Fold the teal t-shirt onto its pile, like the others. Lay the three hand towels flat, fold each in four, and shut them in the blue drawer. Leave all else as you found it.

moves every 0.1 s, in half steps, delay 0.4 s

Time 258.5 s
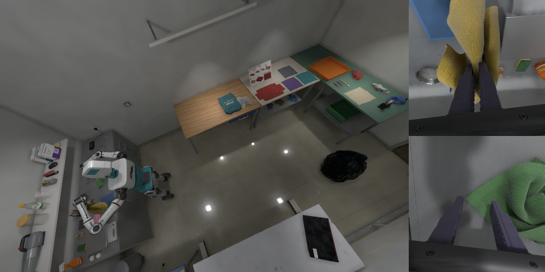C561 R035940360500600500534500406045e101859394 L126860242459588478546500411008e198826201

hold
R500514496500504500500
R501526493500508500500
R500530491500508500500
R499526494500508500500
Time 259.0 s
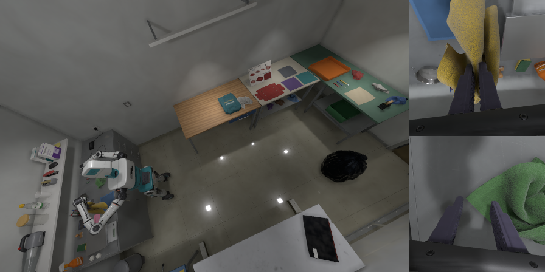C561 R035940360500600500533500406045e101859394 L126860242459588478546500411008e198826201

R500524496500510500500
R499520498500510500500
R499518498
R499518498
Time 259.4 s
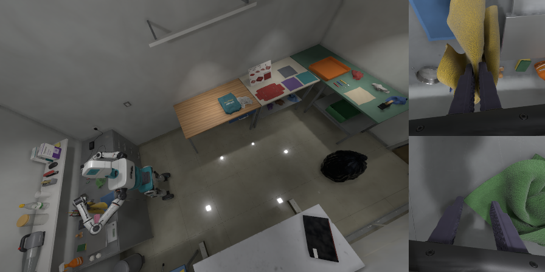C561 R035945359500600500529500404045e101862392 L126860242459588478546500411008e198826201

R500514500501502502500
R500512500
R500510500500502500500
R500510500
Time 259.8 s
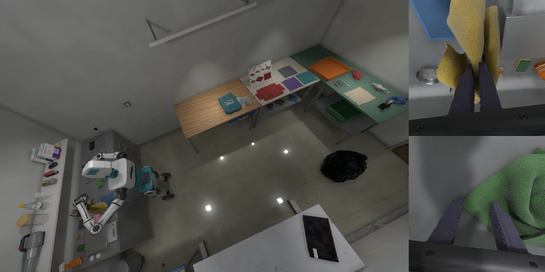C561 R035950358500600500523500403045e101865389 L126860242459588478546500411008e198826201

hold
hold
hold
hold
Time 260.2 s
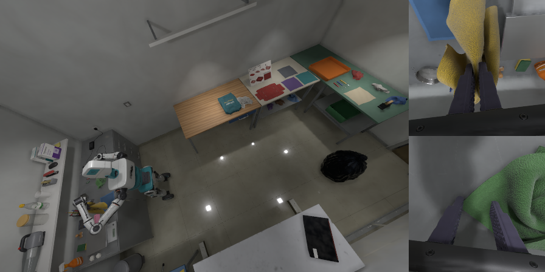C561 R035952358500600500522500402045e101866389 L126860242459588478546500411008e198826201

R500508500500500500493
R502508499500500500490
hold
R500508500502500499491
R502506499
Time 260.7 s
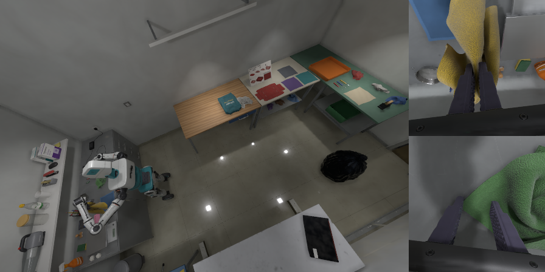C561 R035952358500600500522500402045e101866389 L126860242459588478546500411008e198826201

R502506499502500499496
hold
R502506499500500500494
hold
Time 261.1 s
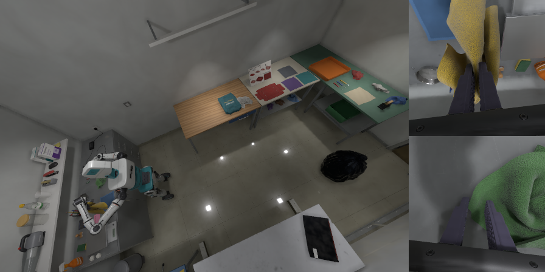C561 R035952357500600500522500402026e101866389 L126860242459588478546500411008e198826201

R502506499500500500494
R503506496
R503506496502500499494
R503506496502500499494
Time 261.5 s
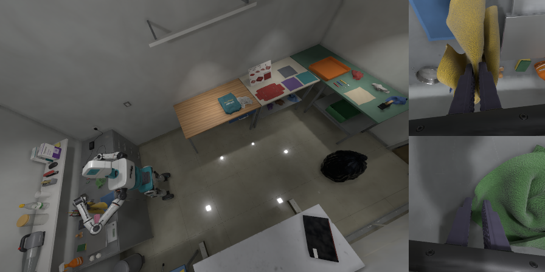C561 R036952357500600500522500402017e101866389 L126860242459588478546500411008e198826201

hold
hold
hold
R502506499499498498490
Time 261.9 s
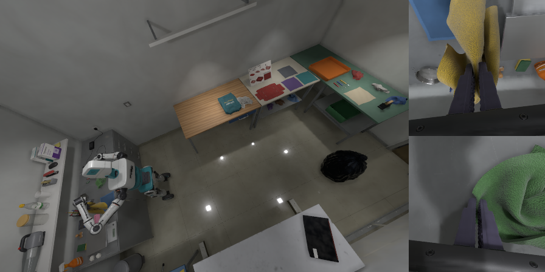C561 R036952356500600500522500402005e101866389 L126860242459588478546500411008e198826201

hold
R502506499500500500500
hold
hold
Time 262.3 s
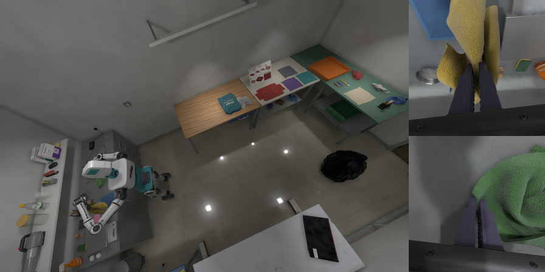C561 R036952356500600500521500402004e101866389 L126860242459588478546500411008e198826201

R505486493
R507466487498500501500
R507452487499500503500
R508448489499500503500
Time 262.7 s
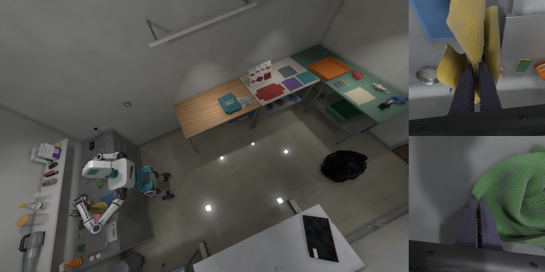C561 R036952356499600500521500402004e101866389 L126860242459588478546500411008e198826201

R507446487e504462512
R507446487498500501500
R509444486499502503500
R509444486
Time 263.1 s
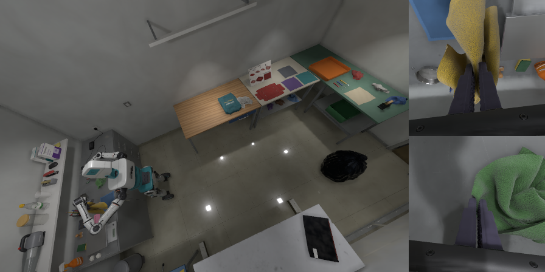C561 R037944354498600500522500402004e101862392 L126860242459588478546500411008e198826201

R507442487
R507440487498500501500
R508438485497500506500
R509436486497500511500
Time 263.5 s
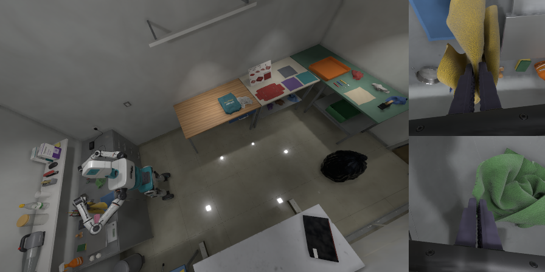C561 R039930351496600499521500402004e102852395 L126860242459588478546500411008e198826201

R509432486498498513500
R508430485497498511500
R510428484497498511500
R510426486497498511500e515458512
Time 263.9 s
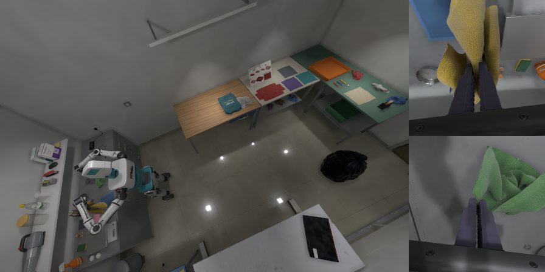C561 R040919348492600498521499402004e103847397 L126860242459588478546500411008e198826201

R513424486497498511500
R513424486497500511500
R511422487498500513500
R511422487498498513500
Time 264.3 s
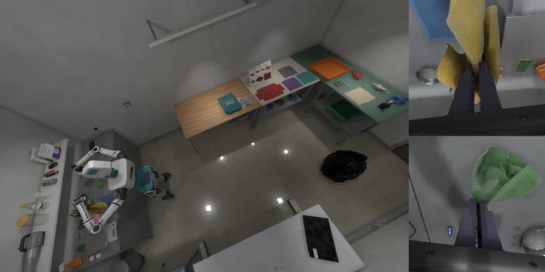C561 R042903345483598495522499402004e106840402 L126860242459588478546500411008e198826201

R513422486497498511500
R512422489497498511500
R512424489497498511500
R511424492498498513500
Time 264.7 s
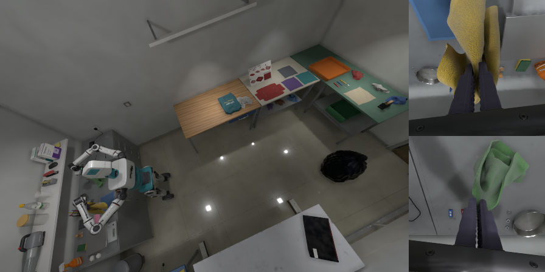C561 R045886342474596493523499403004e109831404 L126860242459588478546500411008e198826201

R511426492497498515500e521466505
R511426492496500518500e523466509
R510426493496500518500e521472509
R510426493496498518500e520474508
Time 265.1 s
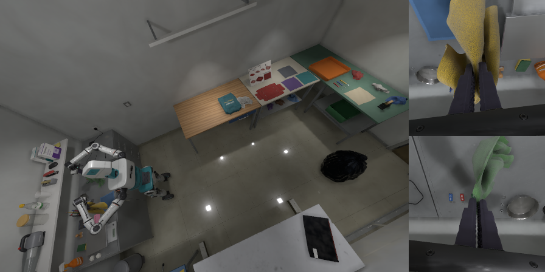C561 R048869340466594490524498403004e113825406 L126860242459588478546500411008e198826201

R512426494496498518500
R513426495496500518500
R513426495496500518500
R513426495496498518500
